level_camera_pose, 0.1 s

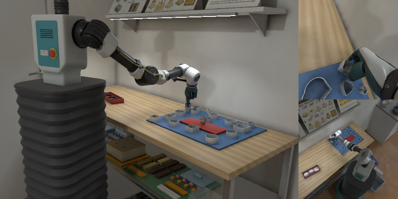R 245 444 1658, 0 100 0, 11 0 99, 19, tips 15 24 124, 15 72 125, 6 44 67, -10 41 59, -22 41 54. Base. Camera 500, 0 25 97, 100 -1 0
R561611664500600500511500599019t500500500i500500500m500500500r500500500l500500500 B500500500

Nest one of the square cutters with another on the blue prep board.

R561614665500600500511500599004t501505499i501495499
